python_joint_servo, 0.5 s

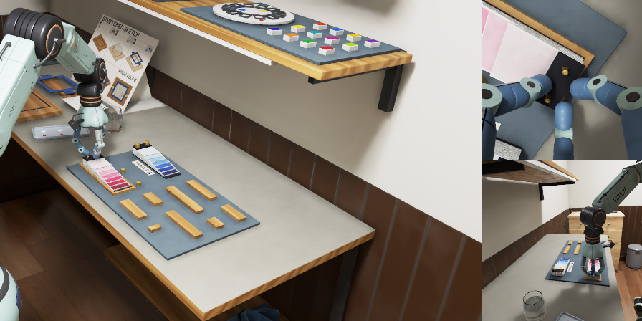R joints -45 36 84 -10 58 -46, 393 381 51, -1 -8 -100, -11 99 -8, 19, tips 0 -19 146, 12 10 145, -14 11 144. Torso joints 274. Base. Camera -144 -1111 833, 53 72 -44, 83 -54 10
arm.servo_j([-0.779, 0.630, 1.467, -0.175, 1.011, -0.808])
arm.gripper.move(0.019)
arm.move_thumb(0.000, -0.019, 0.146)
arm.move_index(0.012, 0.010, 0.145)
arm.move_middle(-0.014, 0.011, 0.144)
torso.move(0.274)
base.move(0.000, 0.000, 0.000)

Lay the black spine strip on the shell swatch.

arm.gripper.move(0.044)
arm.move_thumb(0.000, -0.030, 0.146)
arm.move_index(0.026, 0.015, 0.147)
arm.move_middle(-0.027, 0.015, 0.146)
